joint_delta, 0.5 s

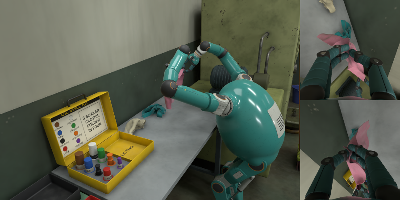R joints 142 67 -62 115 95 -88 -93, 471 -54 1185, 59 26 -76, -80 12 -58, 0, tips 0 -5 146, 12 3 147, -12 4 146. L joints 138 85 -53 119 -77 96 48, 448 179 1208, 61 -18 -77, 70 -33 63, 0, tips 0 5 141, 12 -10 145, -12 -10 145. Torso joints 385. Base. Camera -412 1448 1643, 59 -72 -37, -79 -61 -6

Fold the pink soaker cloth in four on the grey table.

R516497501489511471468500t500532477i500473483m500476485 L484514506508522485495500t500478487i500520489m500522489
